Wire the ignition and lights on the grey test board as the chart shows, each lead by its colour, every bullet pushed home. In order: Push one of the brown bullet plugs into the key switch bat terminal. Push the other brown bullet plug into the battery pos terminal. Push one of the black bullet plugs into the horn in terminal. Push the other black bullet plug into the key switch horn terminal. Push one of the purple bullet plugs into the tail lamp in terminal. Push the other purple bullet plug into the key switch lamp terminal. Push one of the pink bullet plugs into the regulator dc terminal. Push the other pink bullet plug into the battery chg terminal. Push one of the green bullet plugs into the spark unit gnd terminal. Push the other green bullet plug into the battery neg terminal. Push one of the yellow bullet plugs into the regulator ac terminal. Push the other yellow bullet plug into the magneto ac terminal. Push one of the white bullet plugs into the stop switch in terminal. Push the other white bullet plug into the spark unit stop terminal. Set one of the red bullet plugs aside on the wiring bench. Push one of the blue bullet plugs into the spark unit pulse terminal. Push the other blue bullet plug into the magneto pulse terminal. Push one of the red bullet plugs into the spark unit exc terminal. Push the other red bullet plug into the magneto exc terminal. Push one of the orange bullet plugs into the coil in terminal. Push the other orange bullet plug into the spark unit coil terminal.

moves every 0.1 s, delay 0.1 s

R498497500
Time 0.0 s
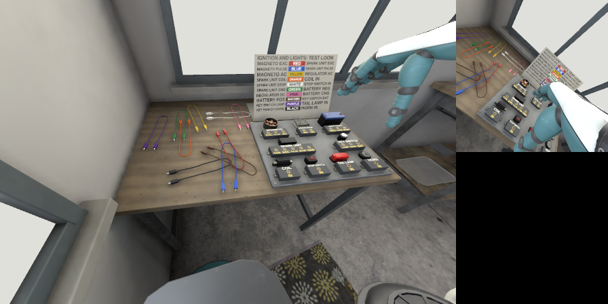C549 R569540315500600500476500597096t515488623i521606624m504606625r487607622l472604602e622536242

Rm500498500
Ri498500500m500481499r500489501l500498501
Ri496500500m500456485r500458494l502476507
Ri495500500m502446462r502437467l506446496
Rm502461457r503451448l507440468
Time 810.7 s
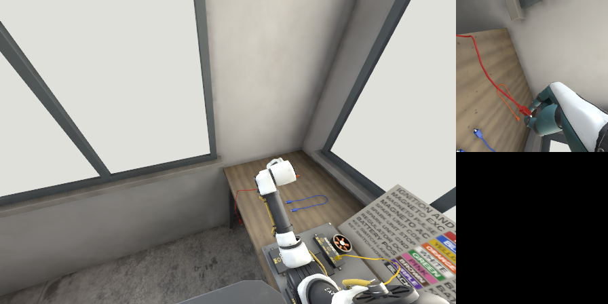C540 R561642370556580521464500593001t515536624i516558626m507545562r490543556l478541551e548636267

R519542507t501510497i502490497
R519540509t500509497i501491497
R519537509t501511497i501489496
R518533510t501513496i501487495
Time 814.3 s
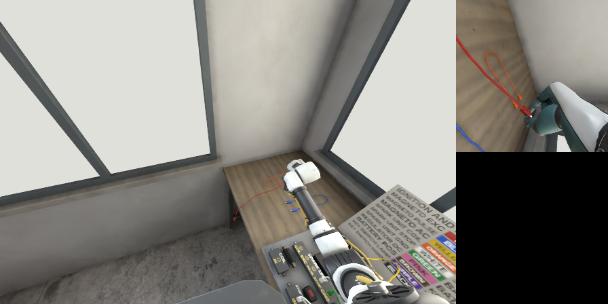C540 R592653384556580522463500593001t515536624i516558626m507545562r490543556l478541551e573626270

R512473502
R513473502
R513474503500501500500
R515475503
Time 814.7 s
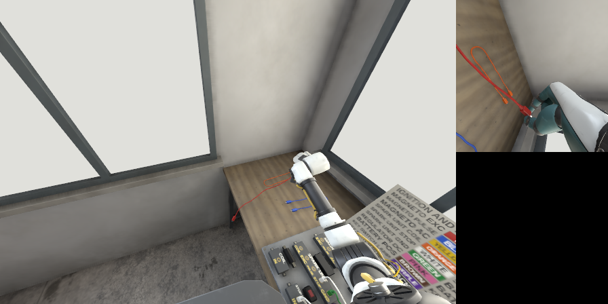C540 R597643385556580522463500593001t515536624i516558626m507545562r490543556l478541551e579621273

R516478504
R518482504
R519486504500501500500
R520489504
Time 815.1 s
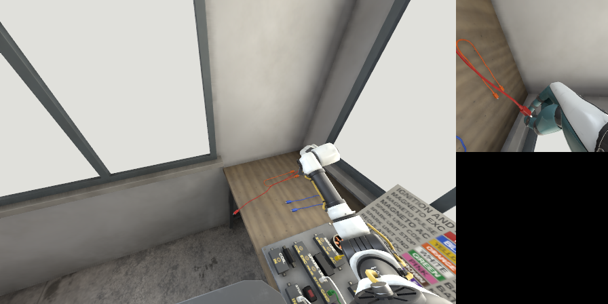C540 R604635388556580521464500593001t515536624i516558626m507545562r490543556l478541551e584615276

R521491504501502500500
R521493504
R518493503
R514494502500501500500
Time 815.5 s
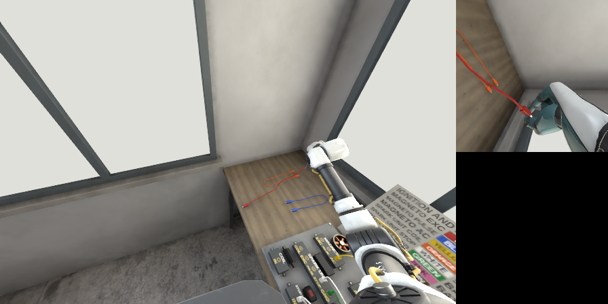C540 R613631390556580521466499594001t515536624i516558626m507545562r490543556l478541551e587611278

R509496500
R506497500
R502499498500500499500
R500499497
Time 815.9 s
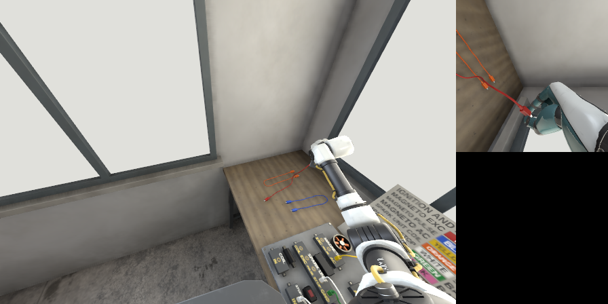C540 R617630391556580520467500594001t515536624i516558626m507545562r490543556l478541551e588608280

hold
hold
hold
R499502498
R499505498
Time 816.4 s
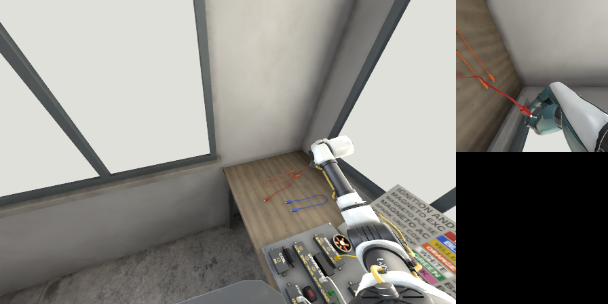C540 R617630391557580520467500594001t515536624i516558626m507545562r490543556l478541551e588608280

R499511497
R499515497
R499522496
R498525497
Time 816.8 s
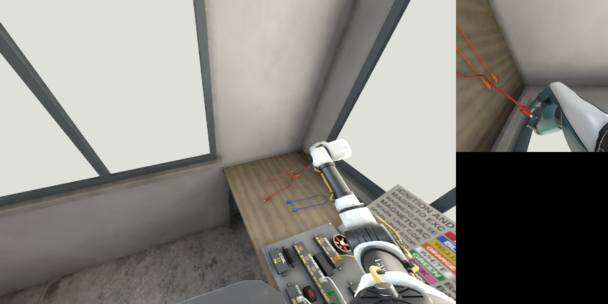C540 R617635391557580520467500594001t515536624i516558626m507545562r490543556l478541551e586610280

R498529497
R498529497
R498531496
R498530496
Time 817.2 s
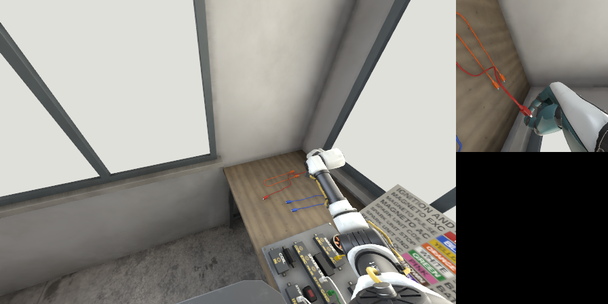C540 R616646391557580520467500594001t515536624i516558626m507545562r490543556l478541551e583613279

R498531497t501509497
R498530497
R497530497
R498529496
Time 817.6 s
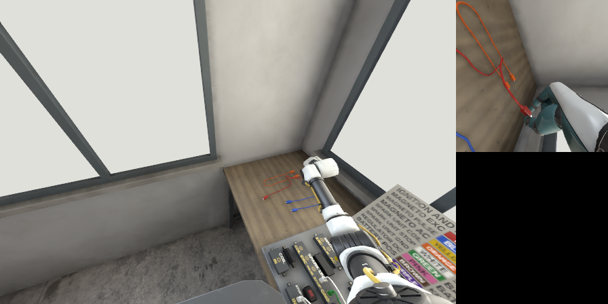C540 R616659391557580520467500594001t515536624i516558626m507545562r490543556l478541551e579617279

R498528496
R498525496500500500500
R498522497
R498520497
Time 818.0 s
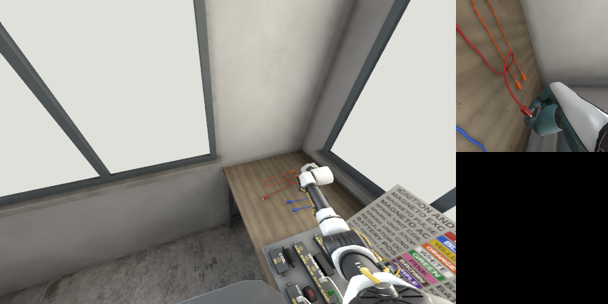C540 R616670391557580520467500594001t515536624i516558626m507545562r490543556l478541551e575619280

R498518496
R498516496
R498514496
R497514495
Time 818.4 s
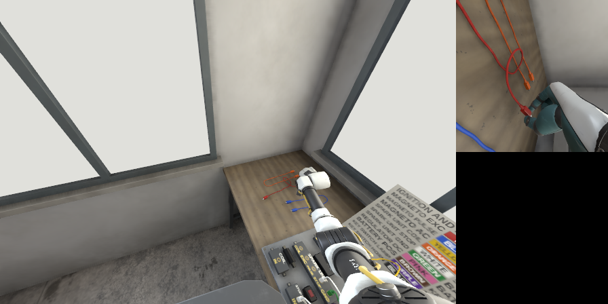C540 R616678391557580520467500594001t515536624i516558626m507545562r490543556l478541551e571619283

R497511495
R498508495
R498504495
R497502495
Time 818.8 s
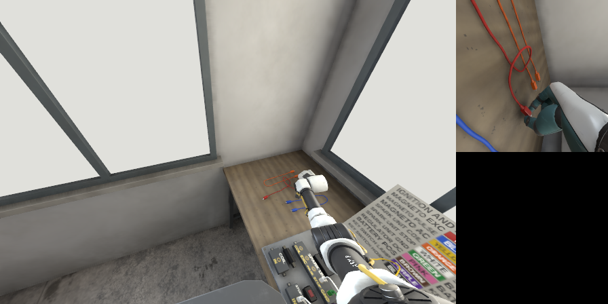C540 R616683391557580520467500594001t515536624i516558626m507545562r490543556l478541551e568619286

hold
hold
hold
Rt501505499i501496499
Rt500499500i500499500
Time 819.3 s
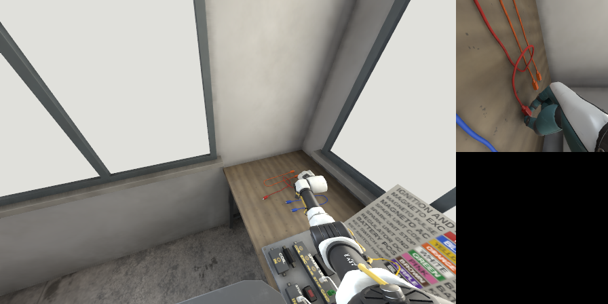C540 R616683391557580520467500594001t515536624i516558626m507545562r490543556l478541551e568618287

Rt500498500i500502500
Rt500496500i499504500
Rt500493499i499509499m500500502r500499502l500499501
Rt500493499i499509499m500497504r500497503l501497503
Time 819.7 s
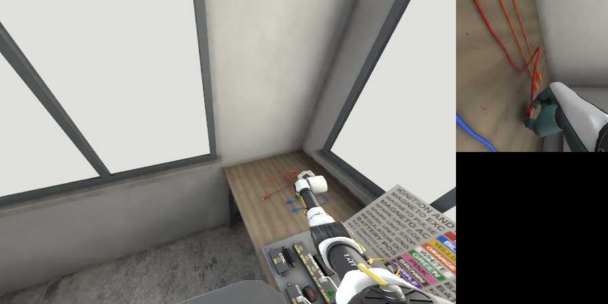C540 R616683391557580520467500594005t515533625i516560626m507545562r490543556l478541551e568618287

Rt500496500i499508499m499499505r500498506l500498505
Ri500502500m500498505r500499504
Ri500498501m500500507l500500502
Rr500500502l501500502
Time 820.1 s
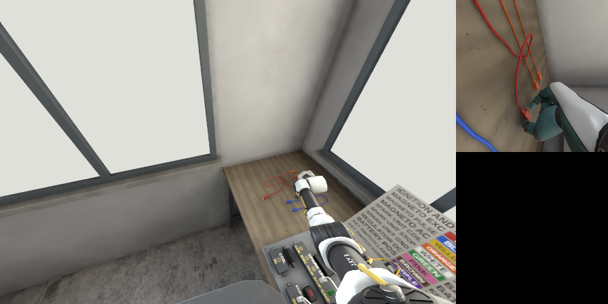C540 R616684391557580520467500594015t515527624i515569625m506543568r490540561l478539556e568618287

R498494494
R498490495m499501502r500500502l501500502
R498483495t500501500r500500502l500500502
R498475496r500500502
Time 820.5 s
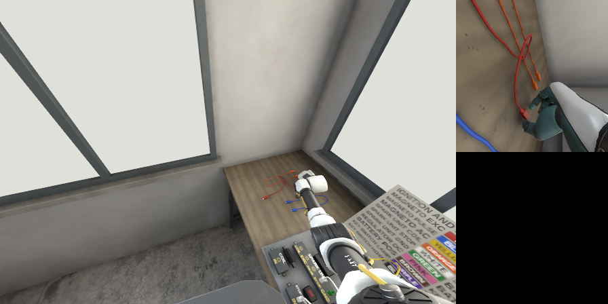C540 R616682391557580520467500594013t515527624i515567626m506543573r490540563l479539558e568619286

R497466494r500500502
R495462491499500501500
R490464484499500502500
R484469477499501503500
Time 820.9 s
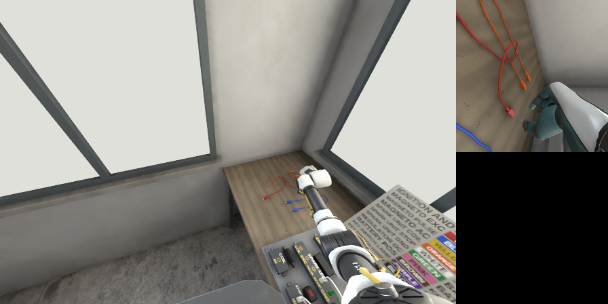C540 R615671390556580520467500594013t515527624i515567626m506544574r490540566l479539559e574620280

R476478467498501504500
R468486458498501506500
R464492452497501507500
R462496449497501507500
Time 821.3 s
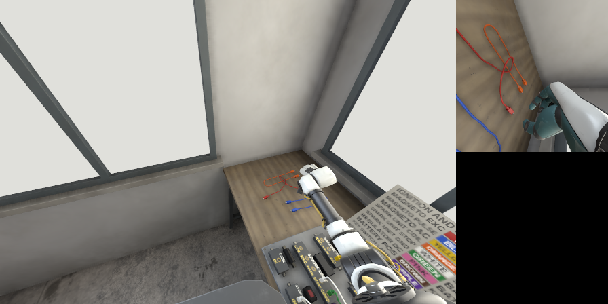C540 R606662379552584518468500595013t515527624i515567626m506544574r490540566l479539559e584621266

R464500452497501507500
R466504456498500506500
R472507462498500505500
R477509469
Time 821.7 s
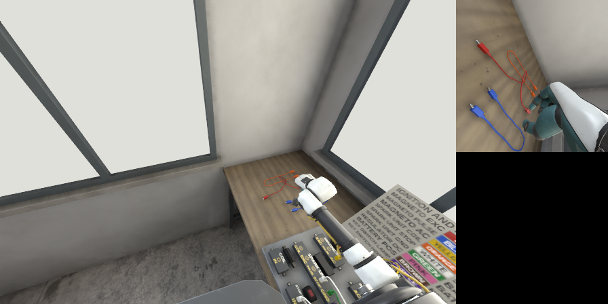C540 R592661361544588515468500595013t515527624i515567626m506544574r490540566l479539559e591619251

R484509479499501502500
R489508487
R495506493
hold
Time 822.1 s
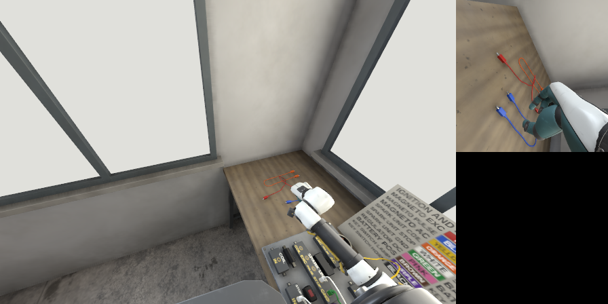C540 R585664352542590514469500595013t515527624i515567626m506544574r490540566l479539559e591621244

R499501498
hold
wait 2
R498507498499501502500
R498515498498502505500
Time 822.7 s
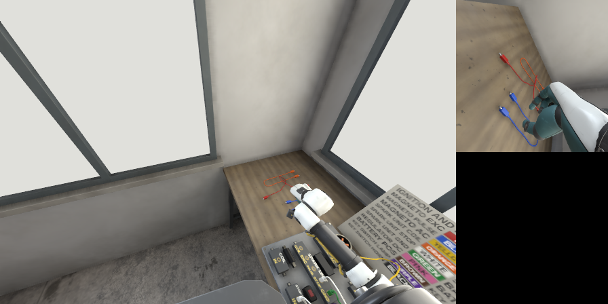C540 R584665352542590514469500595013t515527624i515567626m506544574r490540566l479539559e590621243

R498526498497505508500
R497532499497506510500
R497531499498505509500
R498524498499503506500
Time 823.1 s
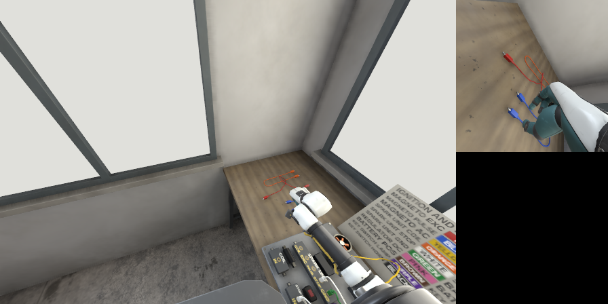C540 R584674352533594508474501597013t515527624i515567626m506544574r490540566l479539559e587624244

R499518498
R498514498
R499509498
R499506498
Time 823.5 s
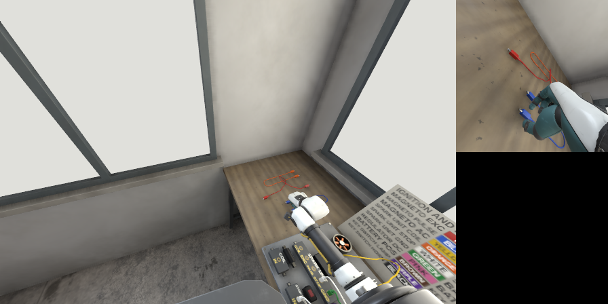C540 R583682352528596506477500597013t515527624i515567626m506544574r490540566l479539559e583627244

hold
hold
hold
Rt500505500i501494500
hold
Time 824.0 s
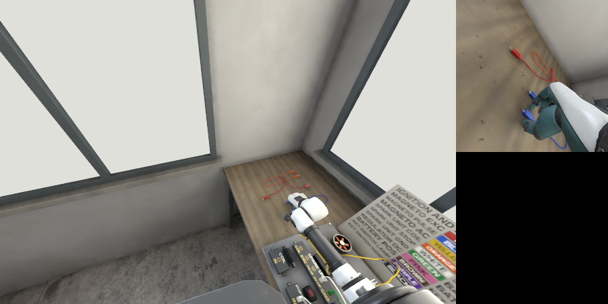C540 R583683352528596507477500597012t515528624i515566626m506544574r490540566l479539559e582628244

Rt500505500i501493500
Rt500504500i501492499
Rt500504500i501492499
Rt500504500i501493500
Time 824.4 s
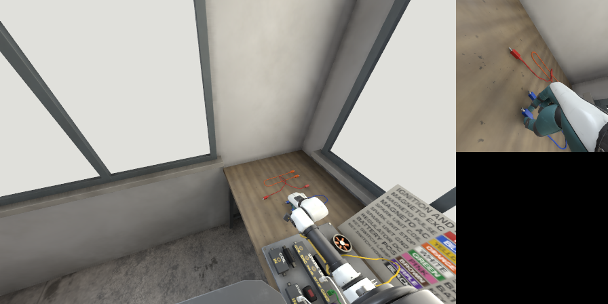C540 R583683352528596507477500597003t515534625i516559626m506544574r490540566l479539559e582628244

Rt500503499i500495499
Rt501508497i502491496m500500498r500500498l500501499
Rt502514495i503486494m501500497r500500497l501500497
Ri503485494l501501497
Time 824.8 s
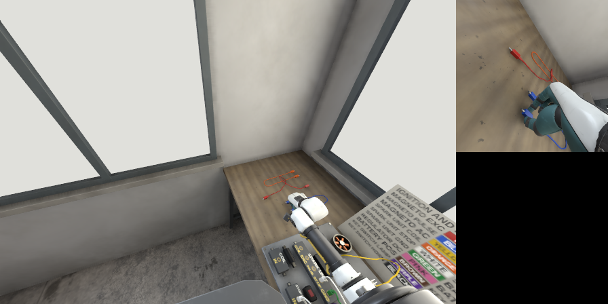C540 R583683352528596507477500597001t515535624i516557626m506544573r490540565l478539559e582628244

Rt501514495m500500497r500500497
Ri502485494m500500497r500500497l501500498
Rm500500497l500500498
Rt502513496m500500497r500500497l500500498
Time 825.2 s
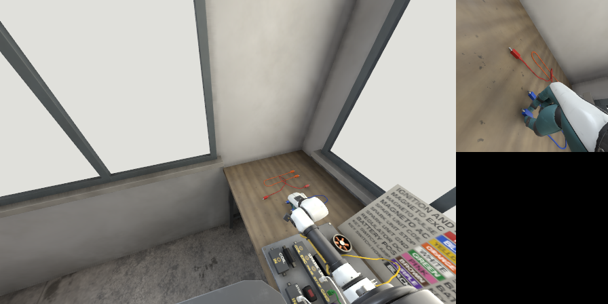C540 R583683352528596507477500597000t515536624i516557626m506544569r491540561l479540555e582628244

hold
Rt502516495i503483494m500500497r499501497l500501498
R499499497t502518494i503482493m500500497l500501498
R499495497499501500500i503481492m500500497
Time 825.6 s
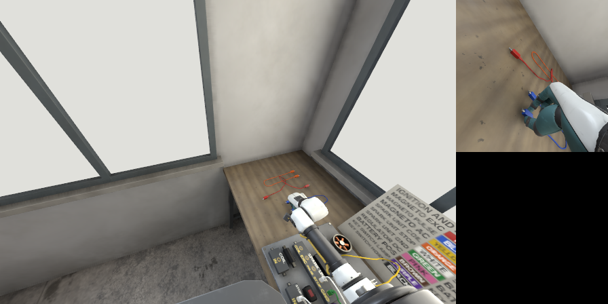C540 R583683352528596507477500597000t515536624i516557626m507544566r490541558l479540553e582628244

R499488497t502515495i502483494m500501498r500501499l500501499
R499481498500502500500t502509497i502489496m500501498r500501499l500501499
R498476497500503500500t502508498i502491497r500501499
R498471497500504500500r500501499
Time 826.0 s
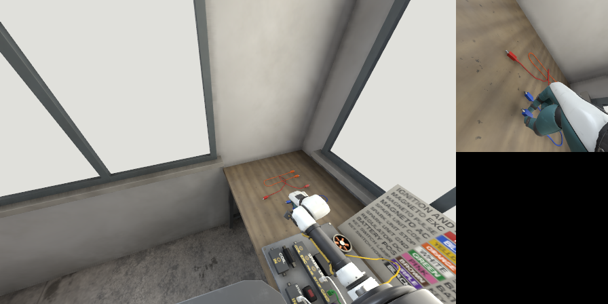C540 R583678351528596506479500598001t515535624i516557626m507545563r490542557l478542551e584626244

R497469496500507500500i501491497r500501499
R496469496500510501500
R495470496500515502500
R494471495500519503500
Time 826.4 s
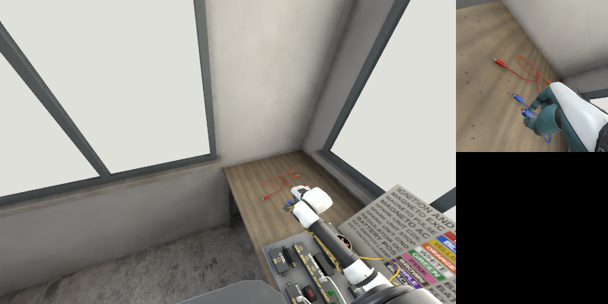C540 R582666350528596503490500599002t515534625i516557626m507545562r490543556l478542551e589622244

R492473494500524504500
R491476494501527505500t502511496i502490496
R489479495501529506500t502513496i502488496
R489483496501529505500t502515495i503486495
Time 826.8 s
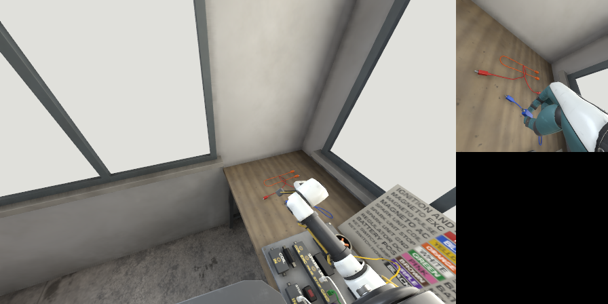C540 R580656348521598496523499597001t515535624i516557626m507545562r490543556l478542551e585625248

R487488498501529504500t502516495i503484494
R485494499502529504500t502517494i503482493
R484500501503529504500t502518494i502481492
R483505502503530503500
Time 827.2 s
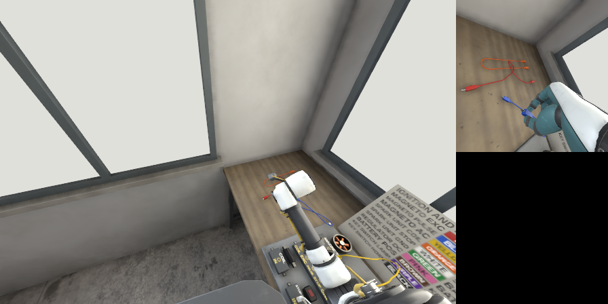C540 R575651348511599492559500581000t515536624i518557626m507545562r490543556l478542551e570633256

R482509503502529502500t502512496i500486495
R482511504502526501500t502510497i501488496
R484514505501524501500t502508498i501491497
R486517506500521500500
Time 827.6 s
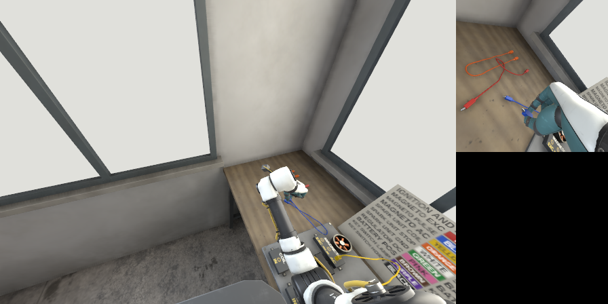C540 R568655349505600492585500553001t515535624i516557626m507545562r490543556l478542551e552636263

R487520507499517499500
R488523508497514498500t502509497
R489524508496512498500
R491524508496510498500
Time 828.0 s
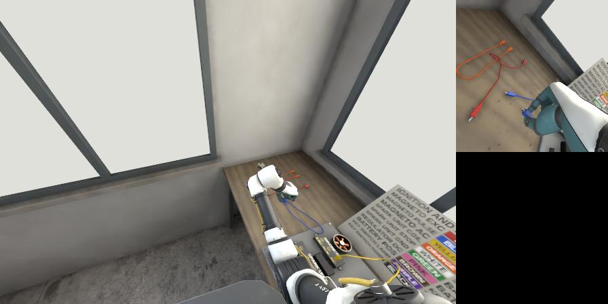C540 R563663353504599488595500532001t515535624i516557626m507545562r490543556l478542551e541635270

R492523507496508499500
R494522506496507499500
R495519504497505499500
R496517503497503499500
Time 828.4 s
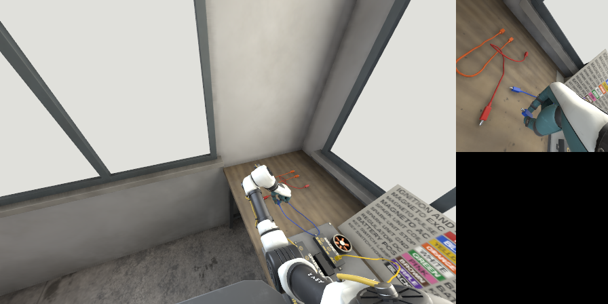C540 R561672356504598482598500520001t515535624i516557626m507545562r490543556l478542551e536632276

R497515501
R498515501498500500500
R498515500497500500500
R498513501497500500500
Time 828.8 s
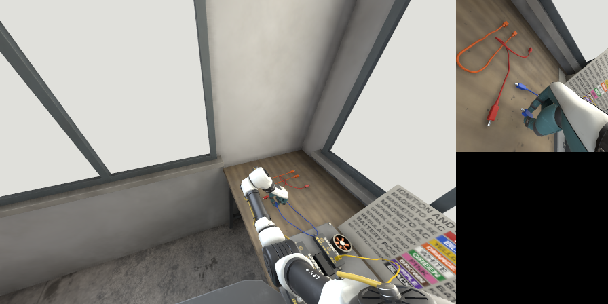C540 R560678357504598478598500519001t516535624i516557626m507545562r490543556l478542551e534631279

R498511500498501500500
R499509500
R499506499499500499500
R499503499
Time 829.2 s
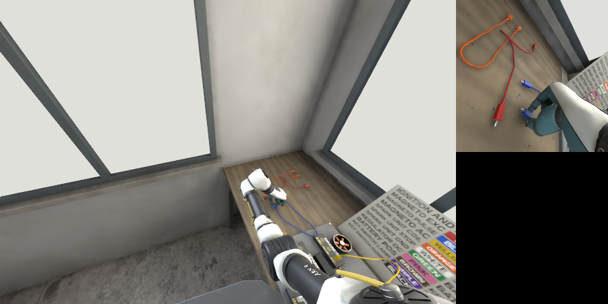C540 R560683357504597475598501518001t516535624i516557626m507545562r490543556l478542551e533629282

hold
R499501499
hold
Rt501510497
R499501498t501512496i502489496
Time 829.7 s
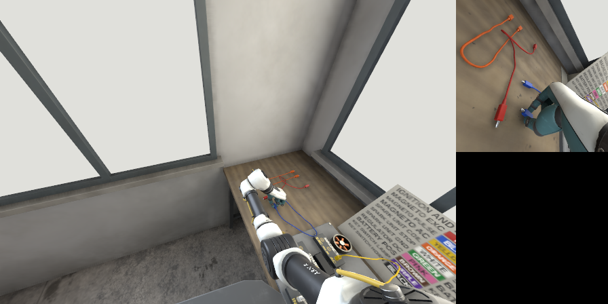C540 R560683358504597475598500518001t515535624i516557626m507545562r490543556l478542551e533629283

Rt501506498i501494498
Rt501500500i500500501
Rt501498500i500502500
Rt500496500i499505500
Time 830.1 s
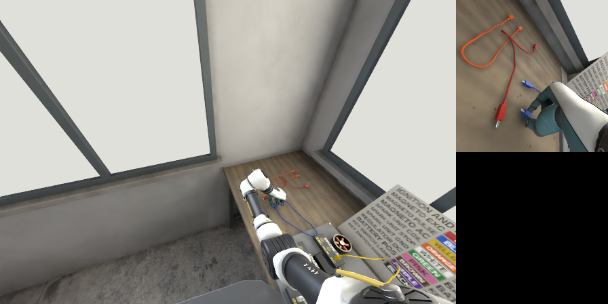C540 R560683358504597475598500518003t515533625i516557626m507545562r490543556l478542551e533629283

Rt500493500i499511499m500500502r500499502l500499501
Rt500493500i499511499m500497504r500498506l500500503
Rt500496500i499510499m500500505r500499505l500499503
Rm500498505l501498506
